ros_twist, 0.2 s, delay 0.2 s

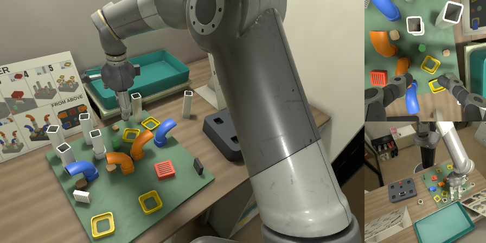R 542 445 183, 0 0 -100, 85 53 0, 47, tips 0 -36 176, 30 125 157, 0 34 178, -30 125 157. Camera -29 191 706, 73 6 -69, 16 -98 8

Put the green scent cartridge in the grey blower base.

twist: {linear: {x: -0.037, y: 0.031, z: -0.155}, angular: {x: -0.01, y: 0.00, z: -0.14}}
gripper: {position: 0.047}
thumb: {thumb_x: 0.000, thumb_y: 0.000, thumb_z: 0.000}
index: {index_x: 0.000, index_y: 0.000, index_z: 0.000}
middle: {middle_x: 0.000, middle_y: 0.000, middle_z: 0.000}
ring: {ring_x: 0.000, ring_y: 0.000, ring_z: 0.000}
